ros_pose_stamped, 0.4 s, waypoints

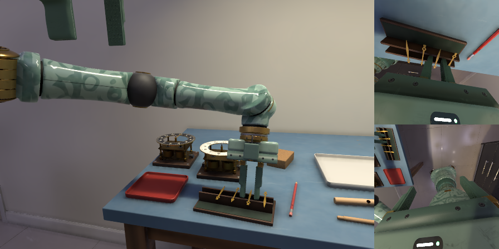R 410 43 382, 0 0 -100, 0 -100 0, 110. L 609 320 44, -9 -33 -94, 97 -23 -1, 20. Camera 539 -232 352, -12 96 -25, 99 12 -4
right_pose: {position: {x: 0.4101, y: 0.0425, z: 0.3824}, orientation: {x: 1.000, y: 0.000, z: -0.001, w: 0.000}}
right_gripper: {position: 0.1100}
left_pose: {position: {x: 0.6091, y: 0.3202, z: 0.0443}, orientation: {x: 0.773, y: 0.610, z: -0.139, w: 0.105}}
left_gripper: {position: 0.0205}

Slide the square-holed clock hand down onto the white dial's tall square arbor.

right_pose: {position: {x: 0.4099, y: 0.0424, z: 0.3825}, orientation: {x: 1.000, y: 0.000, z: 0.000, w: 0.000}}
left_pose: {position: {x: 0.6093, y: 0.3205, z: 0.0427}, orientation: {x: 0.773, y: 0.610, z: -0.138, w: 0.105}}
left_gripper: {position: 0.0175}
